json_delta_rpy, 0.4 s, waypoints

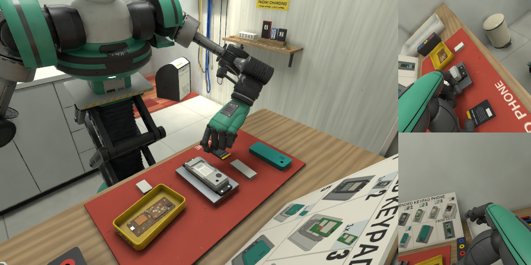R 406 -345 274, 51 66 -55, 86 -39 33, 96, tips 15 -12 123, 21 106 124, 4 106 125, -13 107 122, -28 104 102. L 501 103 40, 0 1 -100, -7 100 1, 31, tips 16 -15 108, 16 -79 108, 6 -43 74, -10 -40 66, -21 -39 60. Base. Camera 871 -253 425, -66 51 -55, 61 79 0

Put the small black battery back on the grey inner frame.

{"right": {"position": {"x": 0.3, "y": -0.5, "z": 0.0}, "rotation": {"roll": -0.1, "pitch": 0.0, "yaw": 0.0}}, "left": {"position": {"x": -8.6, "y": 13.9, "z": -21.3}, "rotation": {"roll": -0.1, "pitch": -0.1, "yaw": -0.1}, "thumb": {"thumb_x": -0.3, "thumb_y": 0.8, "thumb_z": -0.2}, "index": {"index_x": -0.3, "index_y": -0.1, "index_z": 0.0}, "middle": {"middle_x": 0.0, "middle_y": 0.0, "middle_z": 0.1}, "ring": {"ring_x": 0.0, "ring_y": -0.6, "ring_z": -0.8}, "little": {"little_x": 0.6, "little_y": 0.0, "little_z": -0.5}}, "base": {"forward": 0.0, "left": -0.1, "turn_left": 0.0}}
